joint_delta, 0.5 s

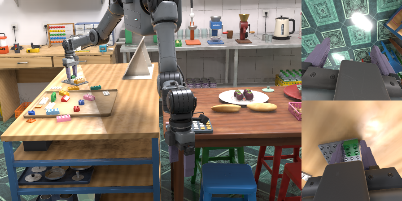R joints 17 39 64 39 1 -81 -8, 242 -813 876, 0 0 -100, -89 -46 0, 39. L joints 6 22 67 81 12 -104 -80, 203 736 951, 0 0 -100, 0 -100 0, 94. Torso joints 563. Base. Camera 682 1730 1527, -34 -88 -31, -93 37 -3

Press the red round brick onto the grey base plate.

R498496501516500488500498 B500500500
